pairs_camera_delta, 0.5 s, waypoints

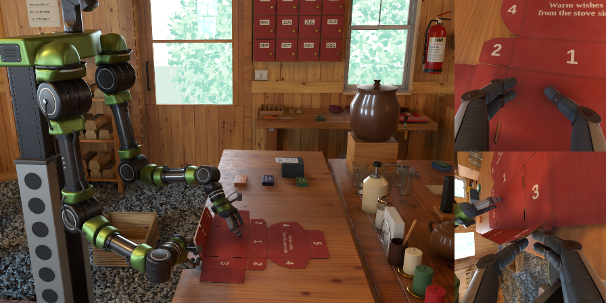R -109 349 1516, 39 38 84, 0 91 -41, 5, tips 0 -12 146, 12 11 147, -12 11 147. L 43 292 1743, 52 76 39, 0 45 -89, 45, tips 0 32 145, 12 -30 147, -12 -30 147. Base. Camera 1650, -1 -95 -30

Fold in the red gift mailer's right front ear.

R: position x=+59 y=-30 z=+49 rotation rx=+0.9 ry=-10.7 rz=+2.8 grip=+1 thumb thumb_x=+0 thumb_y=-1 thumb_z=+0 index index_x=+0 index_y=+0 index_z=+0 middle middle_x=+0 middle_y=+0 middle_z=+0 | L: position x=-4 y=+14 z=+8 rotation rx=+2.1 ry=-0.3 rz=+1.5 grip=+8 thumb thumb_x=+0 thumb_y=+7 thumb_z=+2 index index_x=+0 index_y=+0 index_z=+0 middle middle_x=+0 middle_y=+0 middle_z=+0 | base forward=+0 left=+0 turn_left=+0.0
